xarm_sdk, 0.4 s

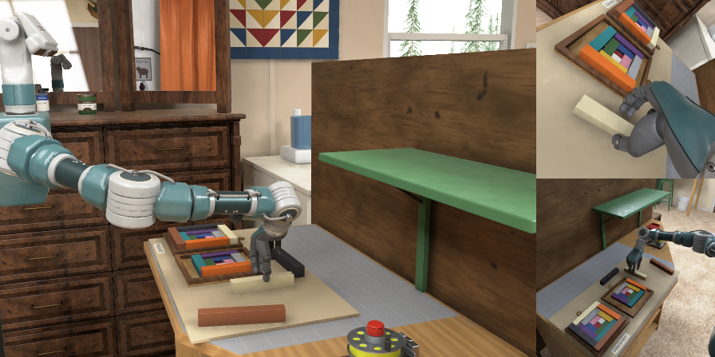R 581 -292 51, 0 0 -100, 0 100 0, 37, tips 15 21 124, 24 73 125, 7 73 125, -10 40 66, -21 39 59. Base. Camera 198 -1480 517, 31 93 -19, 95 -32 -1
arm.set_servo_cartesian([580.9, -292.3, 50.5, 179.9, -0.1, 179.7])
arm.set_gripper_position(331)
arm.move_thumb(14.6, 20.8, 124.5)
arm.move_index(23.6, 73.2, 125.2)
arm.move_middle(6.6, 73.1, 125.2)
arm.move_ring(-9.6, 39.9, 65.9)
arm.move_little(-21.1, 39.4, 59.2)
base.move(0.0, 0.0, 0.0)

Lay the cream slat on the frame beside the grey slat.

arm.set_servo_cartesian([580.9, -292.7, 41.3, 179.9, 0.0, 179.6])
arm.set_gripper_position(210)
arm.move_thumb(14.7, 28.8, 124.5)
arm.move_index(23.6, 66.7, 125.2)
arm.move_middle(6.6, 64.9, 125.3)
arm.move_ring(-9.7, 40.4, 66.0)
arm.move_little(-20.9, 39.5, 59.3)
